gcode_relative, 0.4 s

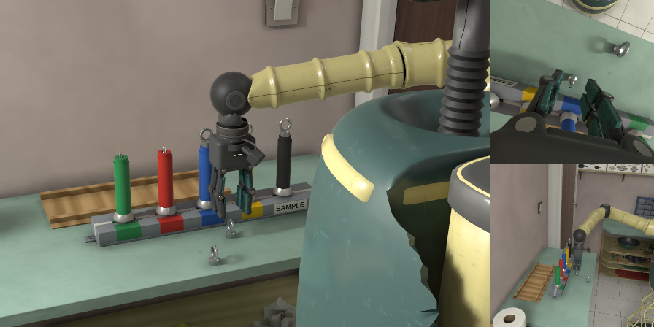R 683 7 75, 0 0 -100, -2 100 0, 42. Base. Camera -543 507 709, 85 -37 -38, -39 -92 2

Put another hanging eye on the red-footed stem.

G91 G1 X0.4 Y0.7 Z-16.5 A0.0 B0.2 C0.3 S42.0
